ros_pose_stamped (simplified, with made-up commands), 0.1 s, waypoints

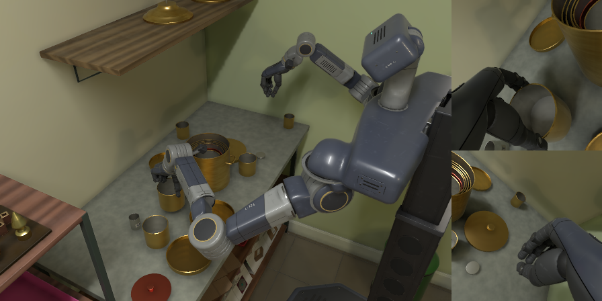R 539 -265 289, 0 0 -100, 97 24 0, 2, tips 15 38 124, 21 56 125, 4 56 125, -13 56 122, -28 58 109. L 627 222 104, 0 0 -100, -97 24 0, 87, tips 14 3 126, 24 -99 126, 6 -99 126, -10 -40 60, -21 -40 55. Base. Camera -154 879 970, 51 -63 -58, -78 -62 -1
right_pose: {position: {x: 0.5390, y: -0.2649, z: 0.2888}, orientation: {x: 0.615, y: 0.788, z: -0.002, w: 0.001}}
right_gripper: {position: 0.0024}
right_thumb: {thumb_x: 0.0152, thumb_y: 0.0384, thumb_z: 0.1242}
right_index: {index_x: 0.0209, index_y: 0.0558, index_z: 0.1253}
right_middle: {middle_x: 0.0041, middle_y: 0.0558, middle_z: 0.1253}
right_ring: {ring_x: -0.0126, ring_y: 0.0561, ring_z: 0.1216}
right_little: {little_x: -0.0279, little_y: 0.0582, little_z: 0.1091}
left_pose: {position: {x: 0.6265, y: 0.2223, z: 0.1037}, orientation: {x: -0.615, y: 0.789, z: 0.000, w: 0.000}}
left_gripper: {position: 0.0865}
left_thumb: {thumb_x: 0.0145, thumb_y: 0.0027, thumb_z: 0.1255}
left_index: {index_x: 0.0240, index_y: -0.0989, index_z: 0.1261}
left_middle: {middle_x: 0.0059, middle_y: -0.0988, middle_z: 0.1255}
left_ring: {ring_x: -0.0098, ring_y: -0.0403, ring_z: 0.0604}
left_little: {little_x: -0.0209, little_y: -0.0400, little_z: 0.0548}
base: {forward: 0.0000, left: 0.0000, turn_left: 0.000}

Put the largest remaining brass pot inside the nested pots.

right_pose: {position: {x: 0.5387, y: -0.2650, z: 0.2891}, orientation: {x: 0.616, y: 0.788, z: -0.002, w: 0.001}}
right_thumb: {thumb_x: 0.0152, thumb_y: 0.0385, thumb_z: 0.1243}
right_index: {index_x: 0.0209, index_y: 0.0568, index_z: 0.1255}
right_middle: {middle_x: 0.0041, middle_y: 0.0557, middle_z: 0.1250}
right_ring: {ring_x: -0.0126, ring_y: 0.0569, ring_z: 0.1215}
right_little: {little_x: -0.0278, little_y: 0.0581, little_z: 0.1091}
left_pose: {position: {x: 0.6265, y: 0.2221, z: 0.1107}, orientation: {x: -0.617, y: 0.787, z: 0.001, w: 0.000}}
left_gripper: {position: 0.0723}
left_thumb: {thumb_x: 0.0167, thumb_y: -0.0405, thumb_z: 0.1244}
left_index: {index_x: 0.0220, index_y: -0.0758, index_z: 0.1281}
left_middle: {middle_x: 0.0059, middle_y: -0.0762, middle_z: 0.1244}
left_ring: {ring_x: -0.0099, ring_y: -0.0403, ring_z: 0.0588}
left_little: {little_x: -0.0208, little_y: -0.0396, little_z: 0.0540}
base: {forward: -0.0001, left: 0.0001, turn_left: 0.000}
